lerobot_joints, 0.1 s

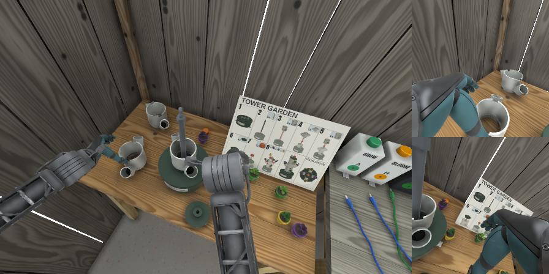R joints 13 14 -34 118 -3 -91 37, 479 -84 251, 0 0 -100, 100 0 0, 96, tips 15 -12 123, 21 106 124, 4 106 125, -13 107 122. L joints -35 13 -1 127 -27 -54 100, 390 325 154, 54 -21 -81, -38 -92 -2, 96, tips 15 18 120, 21 -112 121, 4 -112 123, -13 -113 118. Torso joints 491. Base. Camera 202 -142 779, 54 28 -79, 52 -85 5
{"right_j1.pos": 12.6, "right_j2.pos": 14.2, "right_j3.pos": -34.5, "right_j4.pos": 118.4, "right_j5.pos": -2.8, "right_j6.pos": -90.6, "right_j7.pos": 36.8, "right_grip.pos": 100, "right_thumb_x.pos": 14.9, "right_thumb_y.pos": -12.0, "right_thumb_z.pos": 123.1, "right_index_x.pos": 21.1, "right_index_y.pos": 105.6, "right_index_z.pos": 124.2, "right_middle_x.pos": 3.9, "right_middle_y.pos": 106.3, "right_middle_z.pos": 125.3, "right_ring_x.pos": -12.5, "right_ring_y.pos": 106.7, "right_ring_z.pos": 121.6, "left_j1.pos": -34.9, "left_j2.pos": 13.1, "left_j3.pos": -1.0, "left_j4.pos": 126.6, "left_j5.pos": -26.6, "left_j6.pos": -54.0, "left_j7.pos": 100.2, "left_grip.pos": 100, "left_thumb_x.pos": 15.3, "left_thumb_y.pos": 17.9, "left_thumb_z.pos": 119.9, "left_index_x.pos": 20.7, "left_index_y.pos": -111.7, "left_index_z.pos": 121.0, "left_middle_x.pos": 3.7, "left_middle_y.pos": -111.6, "left_middle_z.pos": 122.8, "left_ring_x.pos": -12.5, "left_ring_y.pos": -112.5, "left_ring_z.pos": 118.4, "t1.pos": 491.4, "forward.pos": 0.0, "left.pos": 0.0, "turn_left.pos": 0.0}

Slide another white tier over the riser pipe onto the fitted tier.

{"right_j1.pos": 12.7, "right_j2.pos": 14.2, "right_j3.pos": -34.5, "right_j4.pos": 118.5, "right_j5.pos": -2.8, "right_j6.pos": -90.6, "right_j7.pos": 36.8, "right_grip.pos": 100, "right_thumb_x.pos": 14.9, "right_thumb_y.pos": -12.0, "right_thumb_z.pos": 123.1, "right_index_x.pos": 21.1, "right_index_y.pos": 105.6, "right_index_z.pos": 124.3, "right_middle_x.pos": 3.9, "right_middle_y.pos": 106.3, "right_middle_z.pos": 125.3, "right_ring_x.pos": -12.6, "right_ring_y.pos": 106.7, "right_ring_z.pos": 121.6, "left_j1.pos": -32.7, "left_j2.pos": 13.1, "left_j3.pos": -2.2, "left_j4.pos": 121.1, "left_j5.pos": -31.4, "left_j6.pos": -53.0, "left_j7.pos": 109.3, "left_grip.pos": 100, "left_thumb_x.pos": 15.1, "left_thumb_y.pos": 17.9, "left_thumb_z.pos": 119.8, "left_index_x.pos": 20.8, "left_index_y.pos": -111.7, "left_index_z.pos": 121.1, "left_middle_x.pos": 3.7, "left_middle_y.pos": -111.7, "left_middle_z.pos": 122.7, "left_ring_x.pos": -12.5, "left_ring_y.pos": -112.7, "left_ring_z.pos": 118.4, "t1.pos": 490.8, "forward.pos": 0.1, "left.pos": 0.0, "turn_left.pos": 0.0}
